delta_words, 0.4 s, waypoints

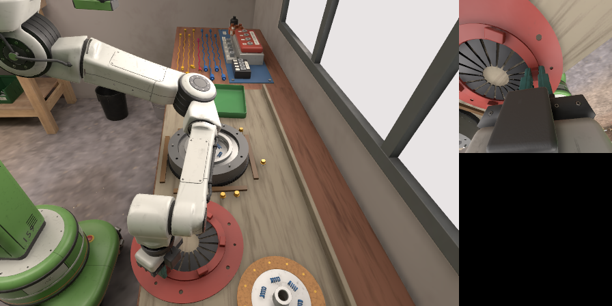R -120 640 273, 0 100 0, -52 0 -85, 15. Base. Camera 696, 4 68 73, 100 -6 0

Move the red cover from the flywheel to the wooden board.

R right 0 open 11 B500500500
